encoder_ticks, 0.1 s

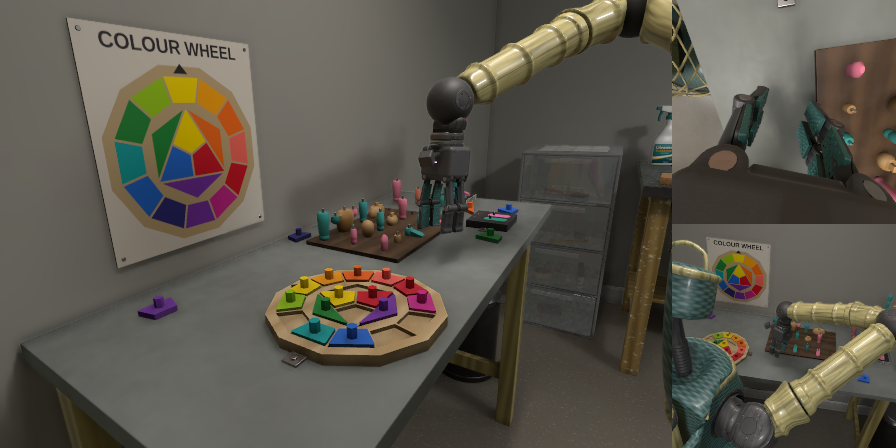R joints 122 33 60 122 -69 -62 -9, 581 -26 78, -2 9 -100, 100 -7 -3, 50. Torso joints 511. Base. Camera 62 570 297, 80 -53 -27, -56 -83 -4
3440,2422,2725,3440,1260,1342,1950,50,511,0,0,2048

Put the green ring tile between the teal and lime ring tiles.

3468,2474,2687,3458,1253,1322,1978,51,511,0,0,2048
